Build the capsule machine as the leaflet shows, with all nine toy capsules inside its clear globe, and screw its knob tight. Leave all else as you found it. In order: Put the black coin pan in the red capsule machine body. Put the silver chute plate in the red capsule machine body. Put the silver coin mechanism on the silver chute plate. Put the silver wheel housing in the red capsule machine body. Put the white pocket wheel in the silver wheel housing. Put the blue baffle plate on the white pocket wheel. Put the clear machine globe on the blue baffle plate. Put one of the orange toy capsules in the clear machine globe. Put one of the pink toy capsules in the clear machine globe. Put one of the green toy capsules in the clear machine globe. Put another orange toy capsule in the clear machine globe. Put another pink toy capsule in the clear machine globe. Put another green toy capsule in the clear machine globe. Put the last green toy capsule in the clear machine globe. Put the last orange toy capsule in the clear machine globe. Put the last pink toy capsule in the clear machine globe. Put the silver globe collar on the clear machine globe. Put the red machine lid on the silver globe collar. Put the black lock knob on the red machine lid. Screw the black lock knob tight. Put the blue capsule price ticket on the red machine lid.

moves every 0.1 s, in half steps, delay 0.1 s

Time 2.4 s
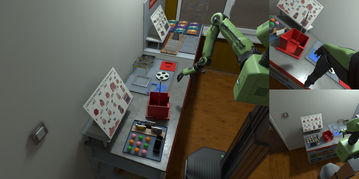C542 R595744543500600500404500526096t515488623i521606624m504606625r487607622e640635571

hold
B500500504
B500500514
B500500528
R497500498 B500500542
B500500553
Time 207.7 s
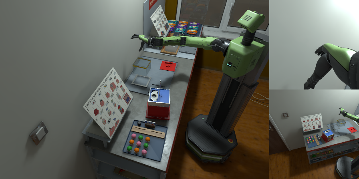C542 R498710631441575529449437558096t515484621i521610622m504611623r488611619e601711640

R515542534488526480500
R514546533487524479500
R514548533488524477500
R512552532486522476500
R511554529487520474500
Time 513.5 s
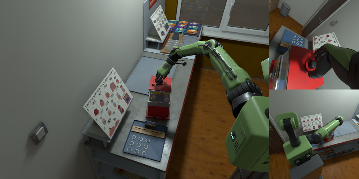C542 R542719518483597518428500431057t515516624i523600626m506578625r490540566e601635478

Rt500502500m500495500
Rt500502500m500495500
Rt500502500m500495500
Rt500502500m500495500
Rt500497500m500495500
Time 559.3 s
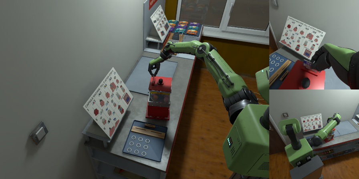C542 R529710521497596472402503521000t515541625i524555625m506555626r490543556e593638476

R501500498
R495502497500500500500
R497502496
R503500499499500502500
R502500501500502500500
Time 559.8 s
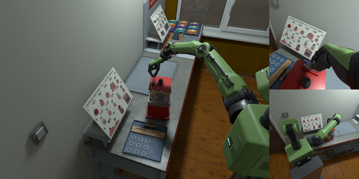C542 R529710521497596472402503521000t515540625i524555625m506555625r490543556e593638476

R498500503503502499500
R501500503503500499500
R504502500500500500500
R501504498
R497504498
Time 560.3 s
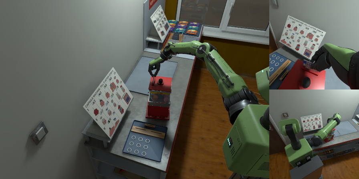C542 R530710521497596472402503521000t515540625i524555625m506555625r490543556e593639476

hold
R500506500
R502510501503500499500
R502510501
hold
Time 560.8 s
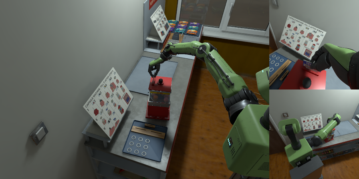C542 R529711520497596473402503521000t516540625i524555625m506555625r490543556e593638476

hold
R503508504t499511496
hold
hold
R501504503
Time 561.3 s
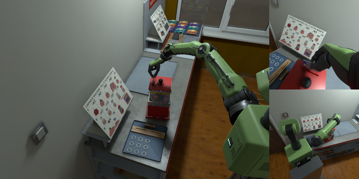C542 R529711520497596473402503521000t516540625i524555625m506554625r490543556e593639476

R500500504
R499500502498500499500
hold
hold
R501502498
